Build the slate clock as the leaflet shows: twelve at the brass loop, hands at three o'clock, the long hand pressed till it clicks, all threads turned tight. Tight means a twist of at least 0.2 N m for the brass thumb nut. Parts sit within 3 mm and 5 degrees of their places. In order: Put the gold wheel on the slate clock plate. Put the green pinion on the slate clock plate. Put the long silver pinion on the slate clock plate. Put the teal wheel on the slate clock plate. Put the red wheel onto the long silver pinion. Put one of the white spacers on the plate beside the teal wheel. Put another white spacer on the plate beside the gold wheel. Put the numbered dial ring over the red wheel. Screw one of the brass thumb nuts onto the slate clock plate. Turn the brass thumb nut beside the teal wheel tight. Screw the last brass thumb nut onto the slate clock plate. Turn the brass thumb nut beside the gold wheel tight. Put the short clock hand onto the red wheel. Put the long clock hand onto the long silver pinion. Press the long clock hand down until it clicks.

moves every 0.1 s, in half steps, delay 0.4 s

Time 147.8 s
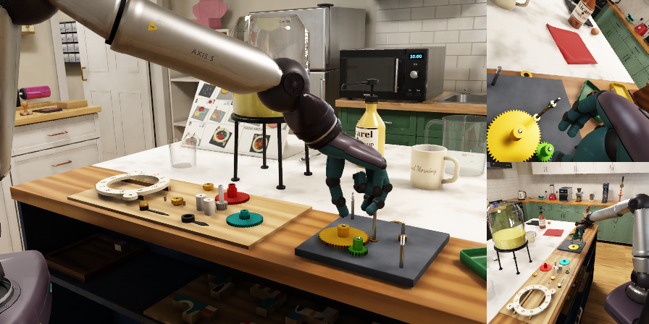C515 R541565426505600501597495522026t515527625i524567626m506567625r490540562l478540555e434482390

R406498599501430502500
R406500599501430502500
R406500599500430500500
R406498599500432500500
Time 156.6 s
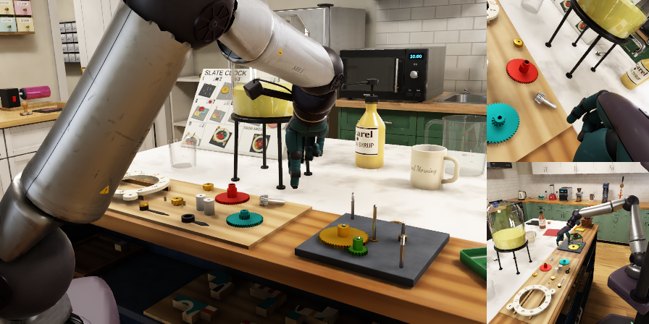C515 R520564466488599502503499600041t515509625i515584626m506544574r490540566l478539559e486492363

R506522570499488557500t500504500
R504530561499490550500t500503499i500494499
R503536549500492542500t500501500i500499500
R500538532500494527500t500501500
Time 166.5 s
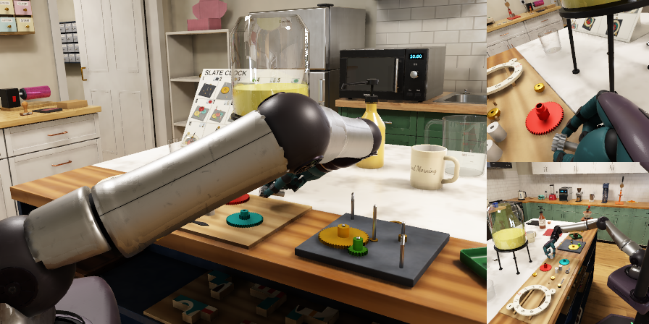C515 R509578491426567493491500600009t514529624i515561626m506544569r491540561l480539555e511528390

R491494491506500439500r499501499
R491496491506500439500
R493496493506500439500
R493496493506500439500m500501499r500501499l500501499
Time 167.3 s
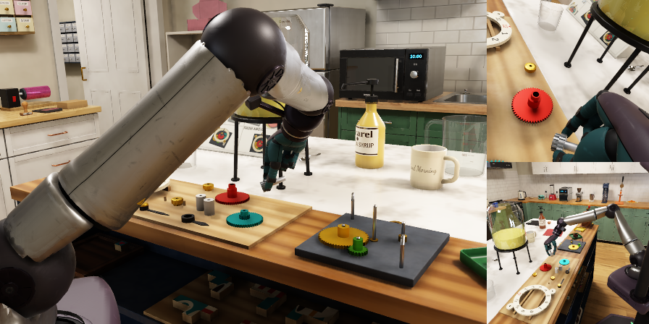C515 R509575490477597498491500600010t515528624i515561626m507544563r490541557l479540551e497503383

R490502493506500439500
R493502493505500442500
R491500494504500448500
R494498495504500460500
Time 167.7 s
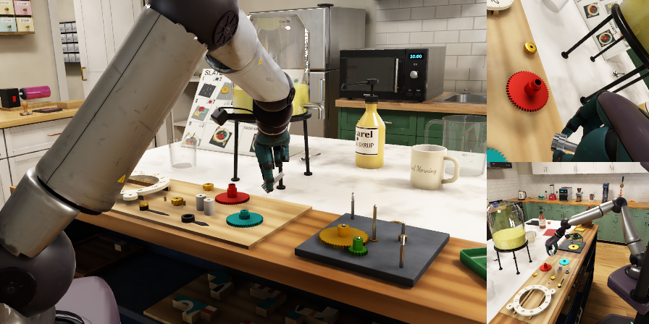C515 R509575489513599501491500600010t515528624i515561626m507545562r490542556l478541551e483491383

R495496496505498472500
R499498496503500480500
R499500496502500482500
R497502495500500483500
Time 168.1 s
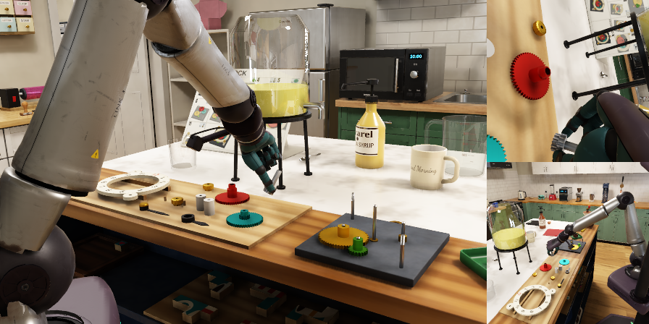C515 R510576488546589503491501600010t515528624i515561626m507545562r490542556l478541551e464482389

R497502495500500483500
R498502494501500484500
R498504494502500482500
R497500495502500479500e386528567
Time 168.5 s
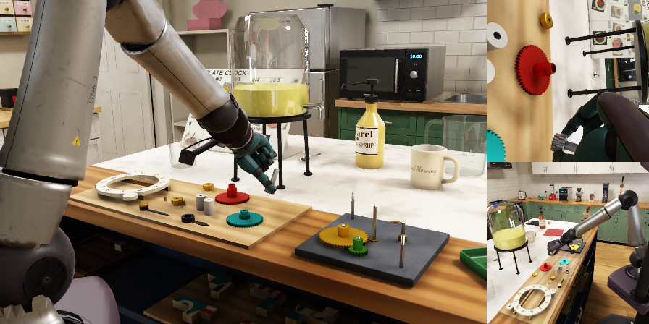C515 R510576488558581506491500600010t516528624i515561626m507545562r490542556l478541551e451479395

R497498495503500476500
R496500498504500475500
R500514497503500476500
R500524497503500480500
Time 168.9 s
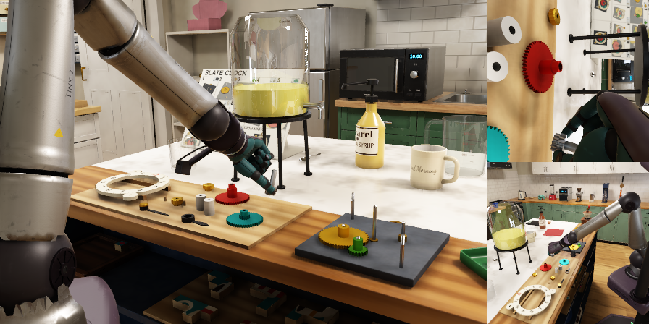C515 R509577488566575506490500600010t516528624i515561626m507545562r490542556l478541551e438480403

R500528497
R500522497
R502512496500502497500
hold
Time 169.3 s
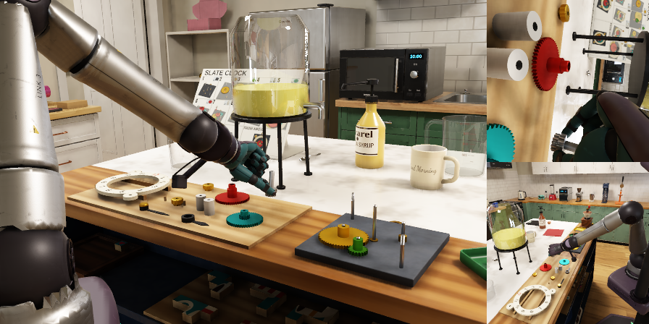C515 R509578488575566507490500600010t516528624i515561626m507545562r490542556l478541551e419488415

hold
hold
R499506498
R499512498
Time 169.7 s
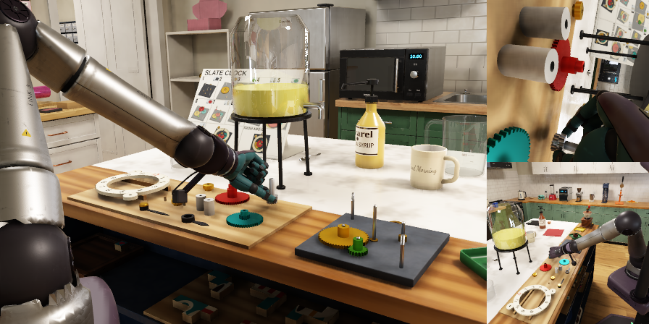C515 R510582487578562508490500600010t516528624i515561626m507545562r490542556l478541551e412495422

R499516498
R499514498
hold
hold
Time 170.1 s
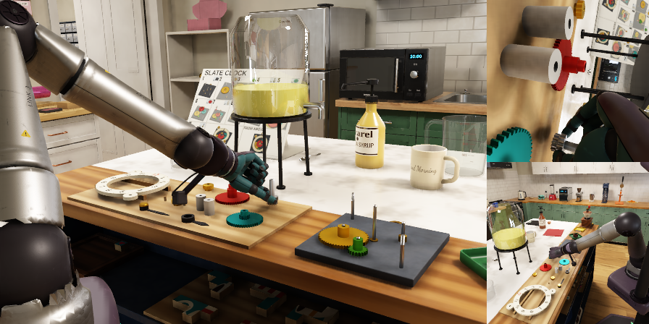C515 R510582487579561507491500600010t516528624i515561626m507545562r490542556l478541551e411495423

hold
Rt500507498i501493498r500501500
Rt500502499i500498499
Rt500499500i500501500r500499500
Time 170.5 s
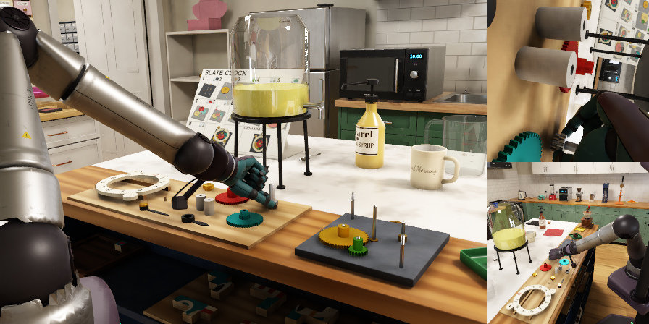C515 R509585488579561507491500600010t515528624i515561626m507545562r490542556l478541551e410497425

Rt501497500i500503500r500499500
Rt501495500i500505500
Rt500489500i499514499m500499505r500499504l500499501
Rt500494500i500511500m500499504l500498505
R500498497m500498508r500499507l500499504
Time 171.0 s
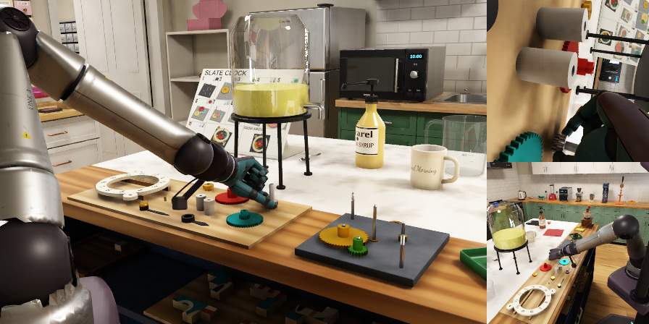C515 R509585488579561507491500600012t515527624i515562626m507545562r490542556l478541551e410497425

Ri500501500m500499507l501499506
Rr500500504
R498498497i500499500m500501503l501500504
R490490497r500500502l500500502
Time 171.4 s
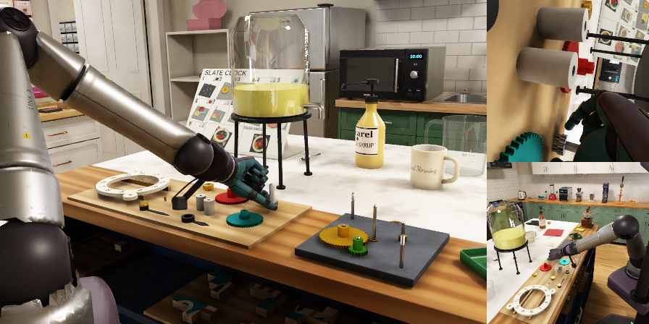C515 R509585488579561507491500600026t515518624i515575625m507544566r490541560l478540554e410497425

R480480497
R468466496501500502500
R461456494502502506500
R469454495506506515500
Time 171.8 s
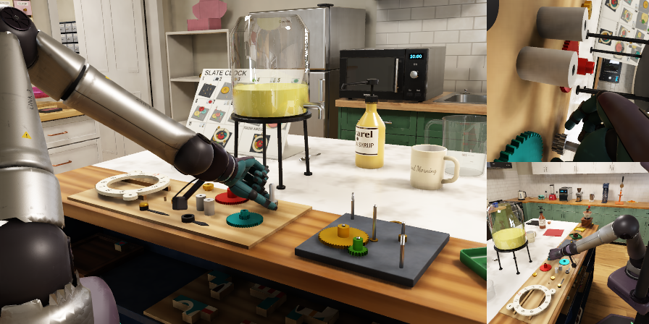C515 R509585487579561507491500600025t515519624i515575626m507543573r490541565l479539559e410497425

R487460495511512526500
R505466497517518537500
R516468498520524545500
R520468498518526546500
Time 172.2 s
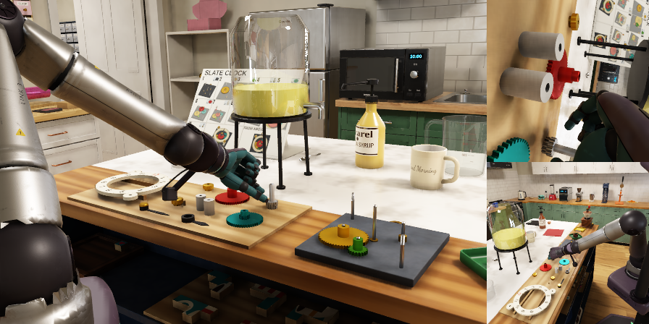C515 R504579487577563507491499600025t515519624i515574626m507544574r490540566l479539559e409493419

R519468499517524542500
R518468497515522538500
R516470498514524540500m499500501e586486446
R520468498513530545500e573492455
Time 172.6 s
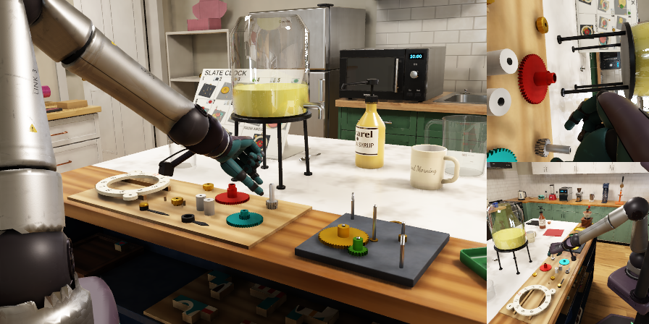C515 R504575487562578506504489599025t515519624i515574626m507544574r490540566l479539559e422483407

R520468498511534549500
R520468498510536552500
R519470499508534549500
R516476498504530544500
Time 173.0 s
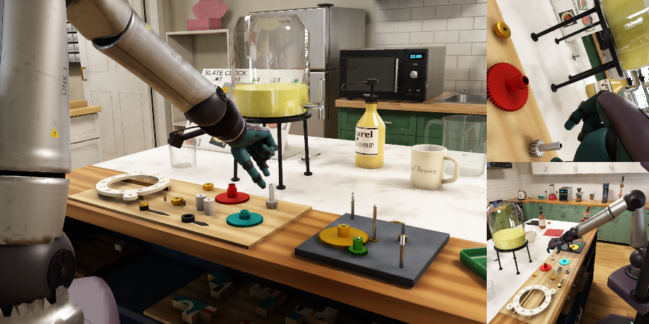C515 R507570487543590505522484596025t515519624i515574626m506544574r490540566l479539559e440478395

R513480498502524533500
R509486499499516523500
R506490498499510513500
hold
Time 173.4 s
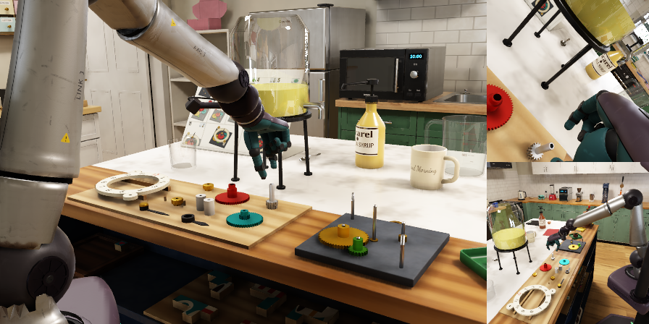C515 R510565487516599504546489588025t515519624i515574626m506544574r490540566l479539559e449478391

hold
R500498497501502502500
hold
hold
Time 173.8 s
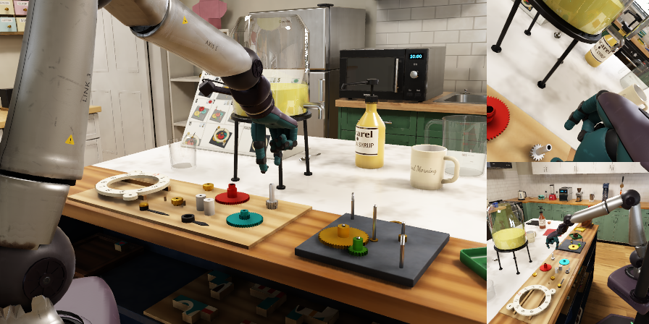C515 R511563487503600503555496584025t515519624i515574626m506544574r490540566l479539559e452479392

R498498497
Rt500498501i500504501m500500503
Rt499489502i501512502m500501518
Rt500478501i504523500m499520540
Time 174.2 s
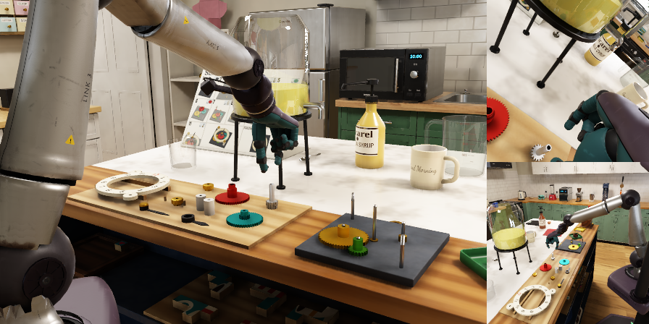C515 R511563487502600503556497583025t515519624i515574626m506544574r490540566l479539559e452479392

Rt500474498i504522498m498554545
Rt500480497i506518497m501554530
Ri505510498m502541509
Rm502518500
hold
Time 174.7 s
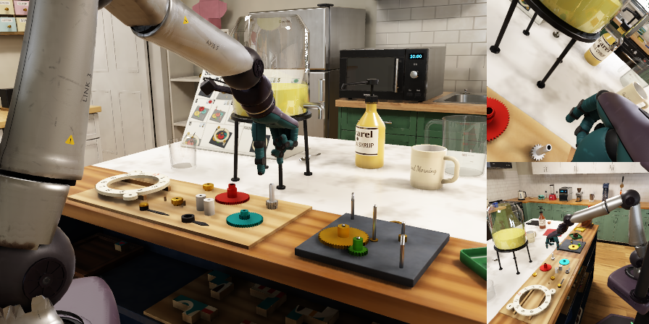C515 R511563487502600503556497583055t515502626i518592627m505553606r490540566l479539559e452479392

Rm500503500
Rt500510501i500495501m500494500
Rt500517501i500488501m500488500
Rt500515501i500487501m500488500
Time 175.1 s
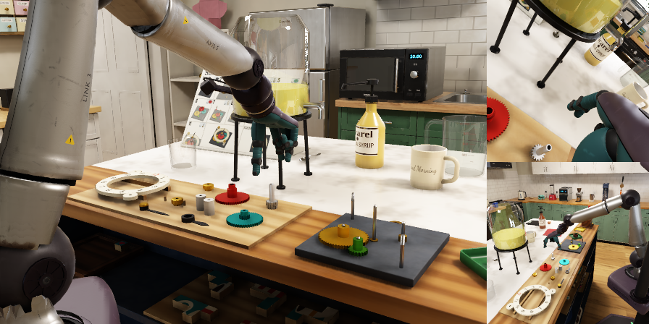C515 R511563487502600503556497583096t515488623i523606624m506605625r490540566l479539559e452479392

Rt500513500i500489500m500488500
Rt500514500i500489500m500488500
Rt500514500i500489500m500488500
Rt500513500i500489500m500488500
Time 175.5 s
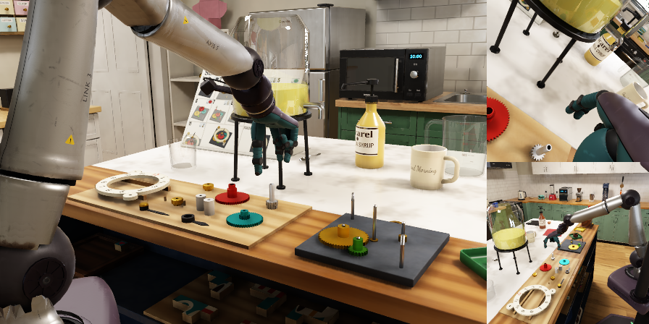C515 R511563487502600503556497583082t515500624i523596626m506597625r490540566l479539559e452479392

Rt500510500i500489500m500488500
Rt500509500i500488500m500488500
Rt501500500i500495500m500496500
Rt501503499i500497499m500498499r500500499l500500499
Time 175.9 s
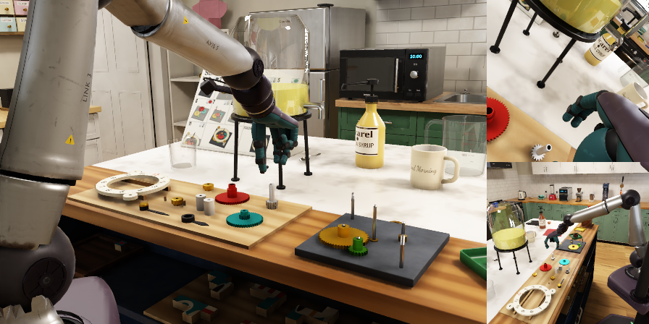C515 R511563487502600503556497583051t515516624i523582626m506582625r490540566l479539559e452479392

Rt500502500i500495500m500496500r499500500l501500500
Rt500503500i500497500m500497500
Rt500505499i500496499m500496499r500500498l500501498
Rt500501500i500499500m500499500r500500501l500500501
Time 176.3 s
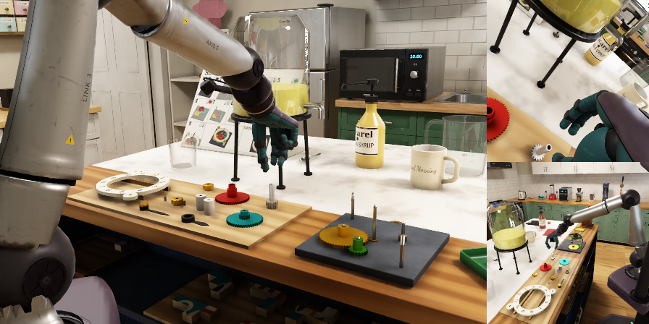C515 R511563487502600503556497583032t515524624i523571626m506571625r490540566l479539559e452479392

Rt500504499i500497499m500497499r500500499l500500499
Rt500499500i500501500m500500501r500500501l500500501
Rt500504499i500498499m500498499r500500499l500500499
Rt500499500i500501500m500501500r500500501l500500501
R499502498t500504499i500499500m500498499r500500499l501500499
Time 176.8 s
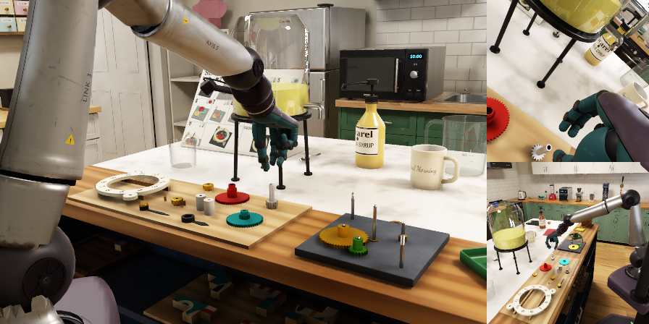C515 R511563487502600503556497583024t515528624i523567625m506567625r490540565l479539559e452479392

R499506498t500505499i500498500m500498500r500500497l501500497
R500510500l501500497
R500510500i500498500m500498500r500500497l501500497
Rt499493502i500502501m500503501r500500502l500500503
Rm500503501r500500502
hold
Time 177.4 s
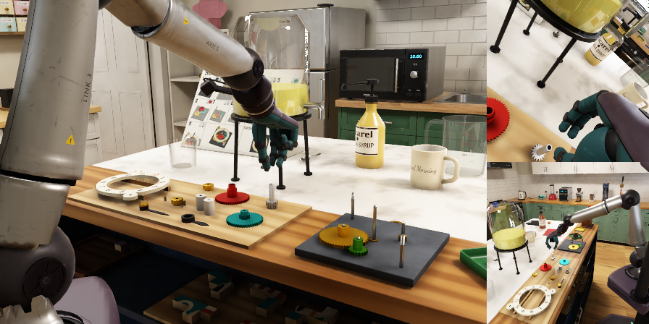C515 R511564487502600503556497583018t516532623i523565624m506565624r490540564l479539558e452479392

Rr500500502
hold
R498498497
R498502497
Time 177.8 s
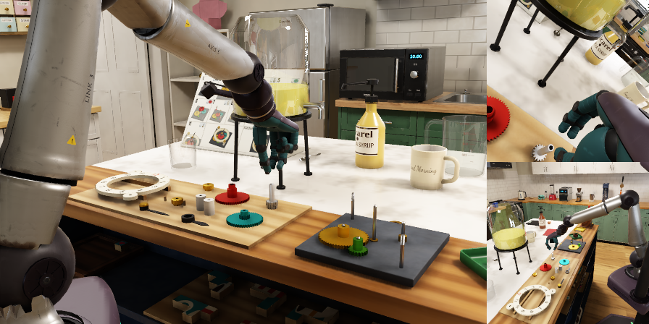C515 R511565487502600503556497583021t515530624i523565625m506566625r490540564l479539558e452479393

R498510497
R498526497
R498546497
R499558498
R499558498
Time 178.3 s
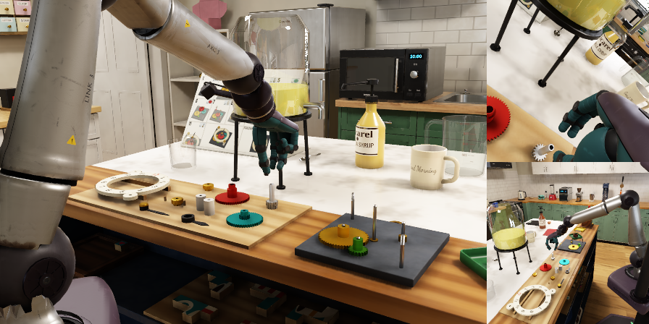C515 R511566487502600503556497583024t515528624i523566625m506566625r490540566l479539559e452479393

R499550498
R498536497
R498522497
R498512497
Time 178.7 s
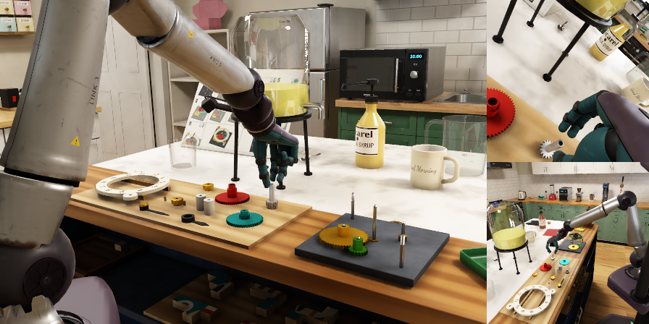C515 R511573487502600503556497583024t515527624i523566625m506566625r490540566l479539559e454480395

hold
hold
hold
Rt500505500i500495500m500495500
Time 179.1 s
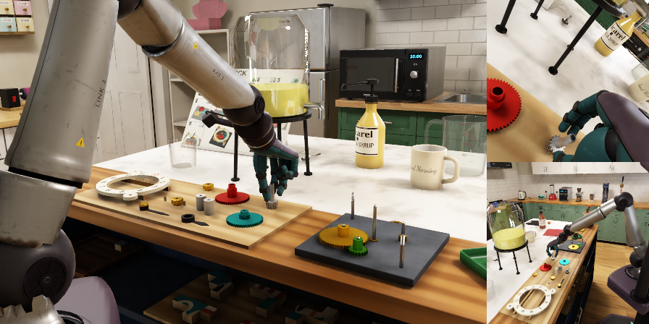C515 R511580487502600503556497583024t515527624i523566625m506566625r490540566l479539559e456482398

hold
Rt500505500i500495500m500495500
Rt500505500i500495500m500495500
Rt500504500i500495500m500495500
Rt500504500i500495500m500495500
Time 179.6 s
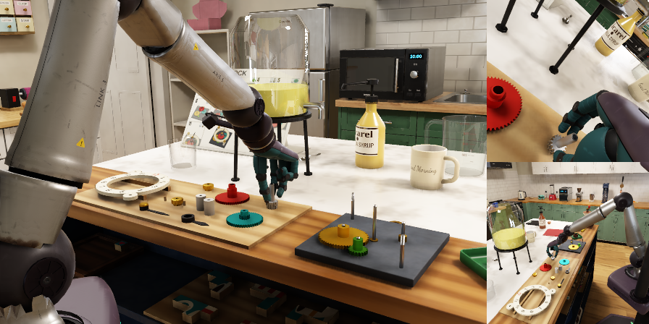C515 R511580487502600503556497583019t515530624i523563625m506564625r490540566l479539559e456482398

Rt501503499i500498499m500499499
Rt501507498i500497499m500498499r500501498l500500498
R499496498r500500497
R499486498i499497499m500497499r500500497l501500497
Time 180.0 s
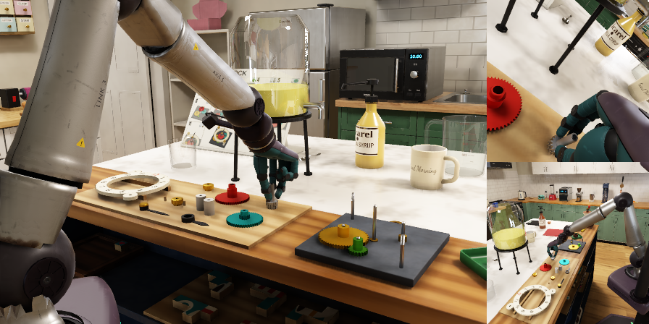C515 R511580487502600503556497583007t515535624i523557626m506558625r490540566l479539559e456482398

R499470498i499496499r500500497
R498442497m500497499r500500497l501501498
R501416494r500500497l500500498
R514398478500504500500l500500498
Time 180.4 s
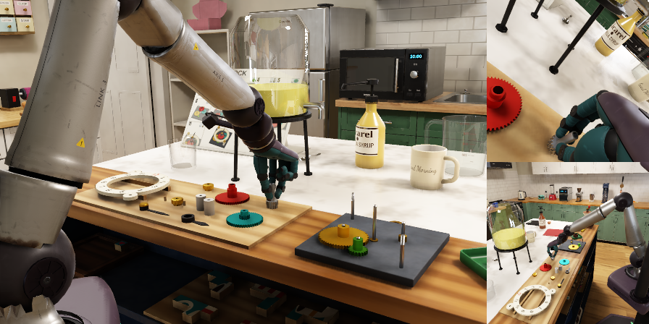C515 R511580487502600503556497583004t515538624i524556625m506556625r490540563l479539558e456482398

R530396459500510500500t500504499m500498499r500501498l500501498
R551414434500518500500
R566438413500522500500t500505499
R578462400500526500500t500507498i499496499m500497499r499501499
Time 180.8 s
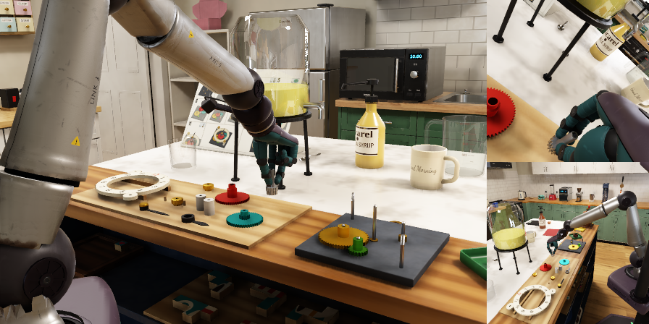C515 R511570487502600503556496583003t515538624i524556625m506556625r490540560l479540555e454480395

R582480395500528500500l500500499
R585490392500528500500
R585496392500528500500t501506498r500501499
R584498391500528500500
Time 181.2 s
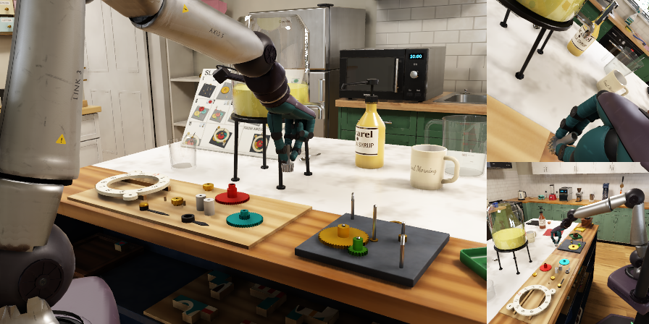C515 R520556476502600503564496577003t515537624i524555625m506555625r490541559l479541553e450477387

R582500392499528498500t501503499i500498499m500499499r500500501l500500501
R579506397499528498500
R573512406499526498500r500499502l501500502
R555518429500518500500t500504499i499497499
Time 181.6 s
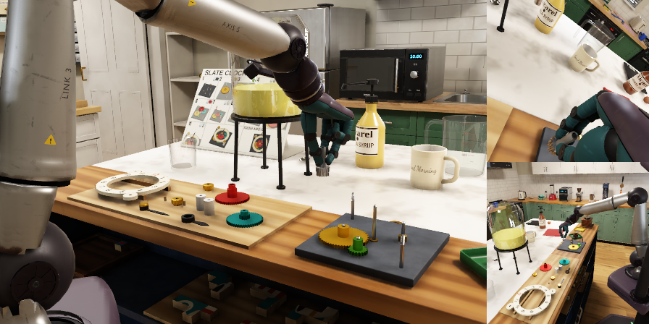C515 R535555458502600503576497565003t515538624i524555626m507555625r490542558l478541552e450476383

R535520453500512500500m500498500r500500501
R517514476
hold
hold
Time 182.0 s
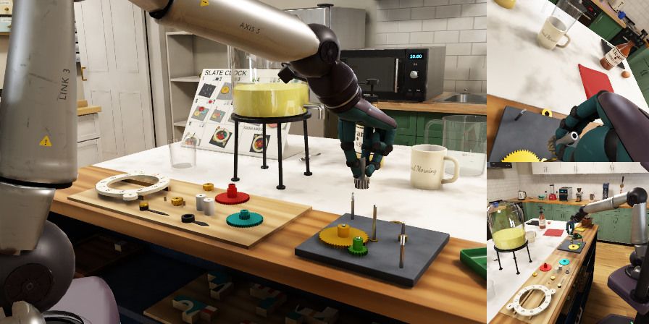C515 R549556441503600502585496552004t515537624i524556625m507556625r490541559l478541554e452477382

hold
R498498497
hold
R498502497
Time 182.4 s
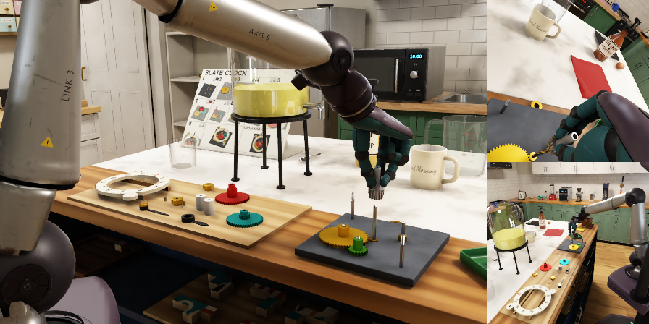C515 R552559437503600502587497549004t515537624i524555625m507555625r490542560l479541554e454477382

R498508497500500497500
R497514495
R498518497500500497500
R498518497
R498516497
R499510498
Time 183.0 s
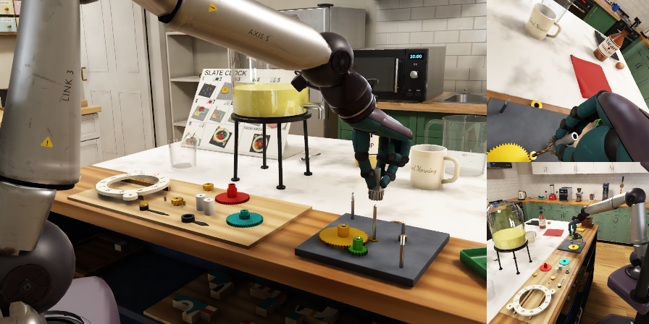C515 R552559437503600502587496549004t515537624i524555625m507555625r490542560l479541554e454477382

hold
R499502498
Rt502504499i500498499m499498498
hold
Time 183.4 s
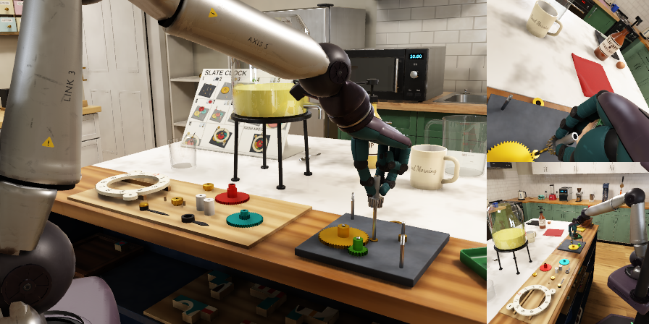C515 R552563437504600502587495549004t515537624i524555625m507555625r490542560l479541554e455477382

hold
R498508497
R498522497
R498540497
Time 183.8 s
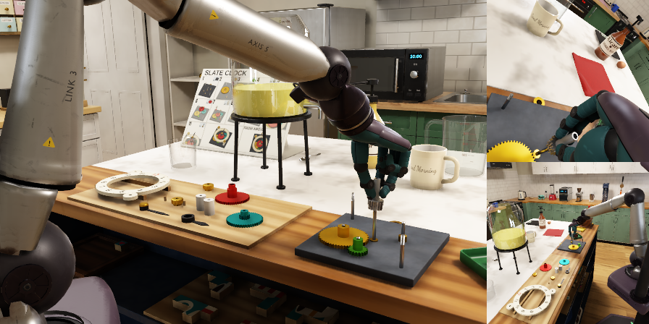C515 R552564437504600502587495549004t515537624i524555625m506555625r490542560l479541554e455478382

R499554498t500505499i499497499m500499500
R499556498r500500499
R499552498t499505498l500500499
R499538498
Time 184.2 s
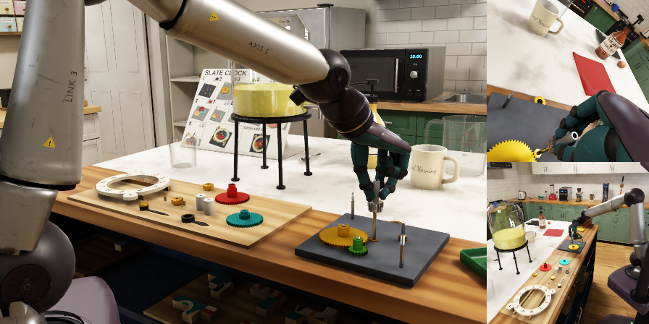C515 R552565437504600502587495549003t516537624i524555625m506555624r490542560l479541554e456478383

R500524497t500506498
R498512497
hold
hold
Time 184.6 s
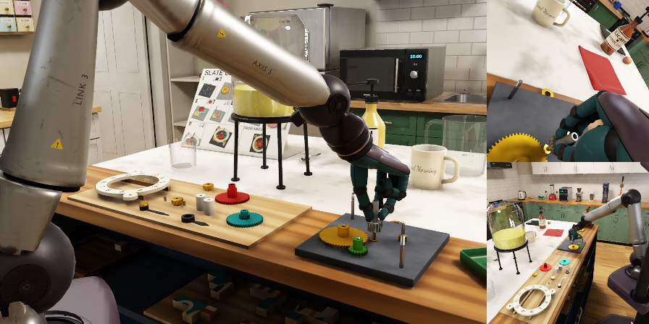C515 R552575437504600502587495549003t515537624i524555625m506555624r490542560l479541554e460479385

Rr500501499
R500500497
hold
Rt500503500i500498500
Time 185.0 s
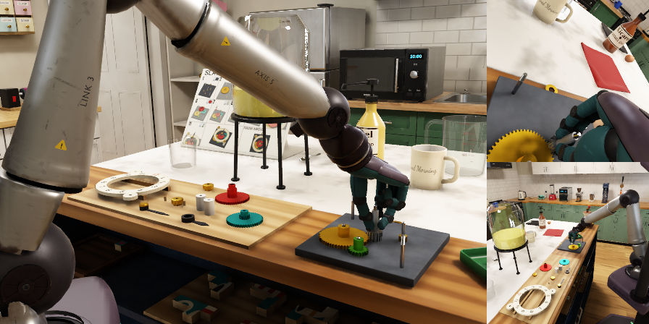C515 R552578436505600502587495549003t515538624i524555625m506555624r490541559l478541554e461480385

R499498498t500501500i500501500m500501500r500499500
R499492498t500498500i500502500m500502500
R498482497t500496499i500504499m500505500
R498462497t500489500i500512500m500511501r500500502l500500502
R498438497t500489500i500512500m500512501r500499504l501498503
R494424502t500492500r500499504
R484422509502496499500t500497500i500503500r500499505l500499504
R461436521500490500500r500500502
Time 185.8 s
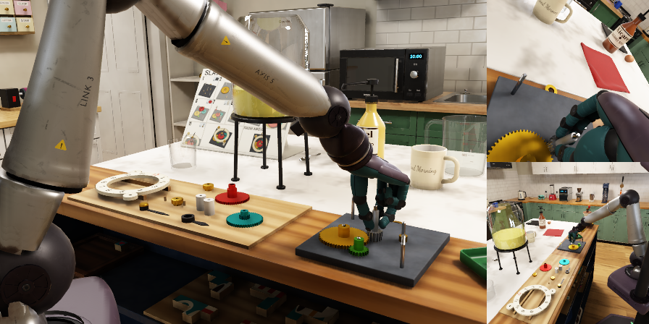C515 R552577436504600502587495549007t515535624i524557625m506557624r490541559l478541553e461480385

R434454535500482500500r500500502l500500502
R410470550500478500500r500500501
R396484557502474499500
R389492562502472499500r500500501l500500501
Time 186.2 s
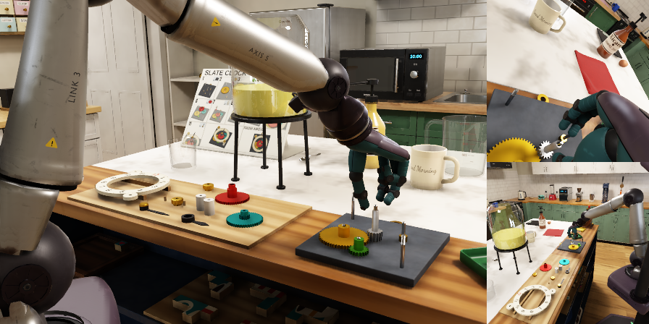C515 R551566437505600502587495549029t515525624i524569625m506569625r490540563l479539557e455478383

R389498562502472499500
R388500563500472500500
R389504562500472500500
R389510562503472500500
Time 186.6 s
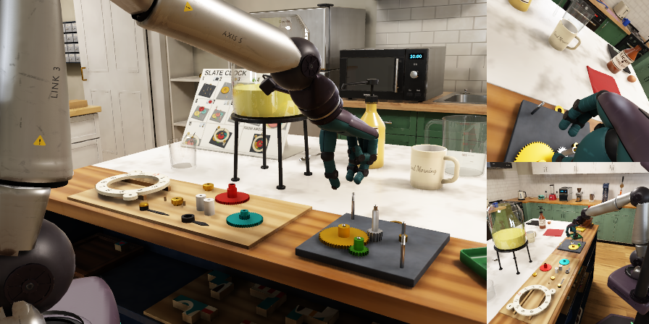C515 R538560445505600503580495559029t515525624i524569625m506569625r490540565l479539559e447475379

R391516561503472500500
R398528556503474500500
R410542550500478500500
R432550536501482502500
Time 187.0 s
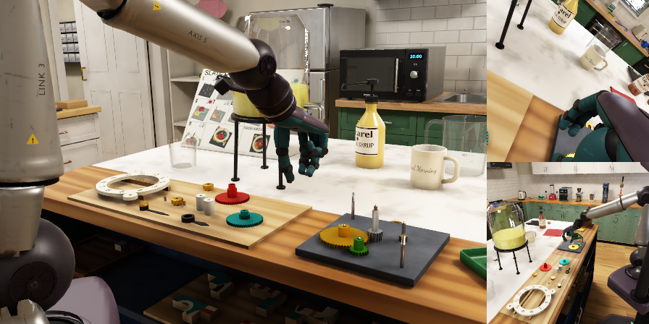C515 R519560456505600504569494572029t515525624i524569625m506569625r490540566l478539560e441474376

R459546522
R481534508
hold
hold
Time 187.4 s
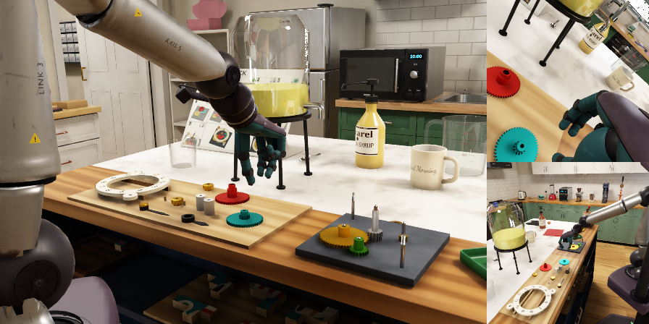C515 R501564466505600505557493582029t515525624i524569625m506569625r490540566l478539560e439474376

R499500498
hold
hold
R499510498
